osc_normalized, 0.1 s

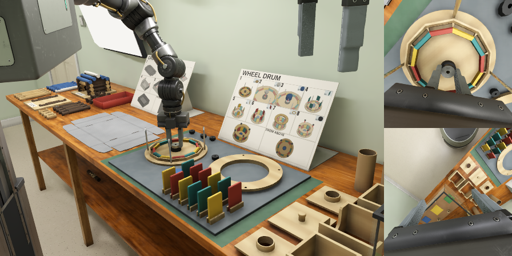R 537 -288 471, 0 0 -100, 0 100 0, 110. L 348 464 43, 0 0 -100, 94 -34 0, 31. Base. Camera 319 -732 552, 7 93 -35, 99 -10 -6

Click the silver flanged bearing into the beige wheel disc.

[0.000, 0.000, 0.000, 0.000, 0.000, 0.000, -1.00, 0.000, 0.001, 0.031, 0.000, 0.000, 0.000, 1.00, 0.000, 0.000, 0.000]
